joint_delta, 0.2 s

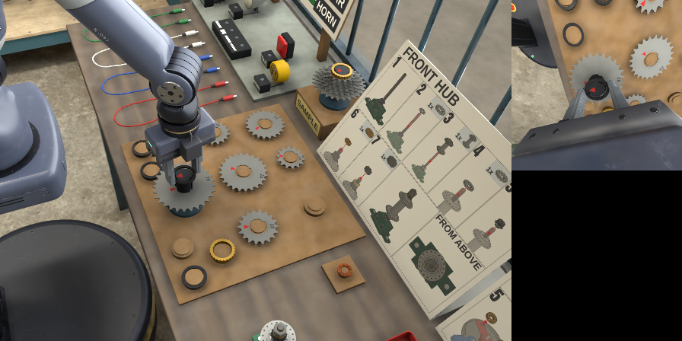R joints 31 30 107 0 43 48, 370 -189 98, 0 0 -100, 98 20 0, 43. Torso joints 506. Base. Camera 213 -766 828, 30 56 -77, 92 -40 7

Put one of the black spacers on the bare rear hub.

R500516504500480500488 B500500500
